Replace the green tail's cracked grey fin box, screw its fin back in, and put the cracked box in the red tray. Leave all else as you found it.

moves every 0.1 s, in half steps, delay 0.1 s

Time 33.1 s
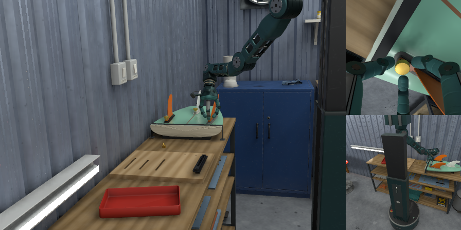C513 R541621747499600503539498592032t500475652i521512652m479512652e583551706

R500500500497610501500
R501502498496610501500
R501502498496610501500
R501502498498610499500
R501502498498610499500
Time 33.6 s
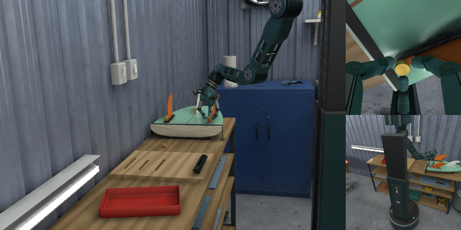C513 R541621747500600500599500512031t500475652i519511651m479512652e592563692

R504504499500610500500i502501501
R500500500500598500500t500504500i497498501m504498500
R498500499500578500500
R498502499500550500500t500504500i496498500
R498500499502522501500t500504500i496497500m504498500
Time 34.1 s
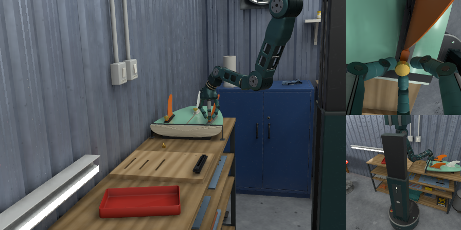C513 R541621747500600500579500439026t500479652i518511653m482511652e594567683

Rt500501500i498499499m501499500
Rt500503498i494496497m506497497
Rt500507496i490494494m510494494
Rt500507497
Ri491495496
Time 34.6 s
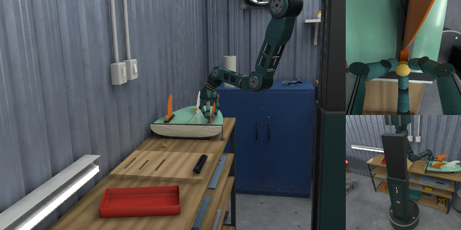C513 R541621747500600500576500435020t500481651i515509651m484509652e594567682

hold
R499498502
Rm509494496
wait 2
R499498502500474500500
R500498500500446500500t500507497i491494495m510493495
R500498500498420499500
R500498500500400500500
